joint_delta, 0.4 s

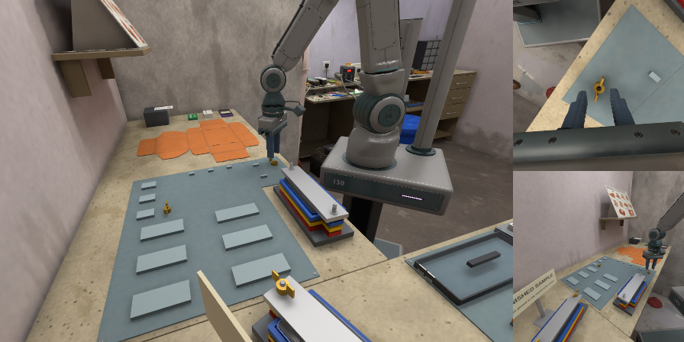R joints 54 7 -7 139 1 34 29, 212 -274 47, 0 0 -100, 100 -2 0, 32. Torso joints 419. Base. Camera 879 37 371, -77 -43 -47, -47 88 -4

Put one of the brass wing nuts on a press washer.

R500514500505504482498500 B500500500
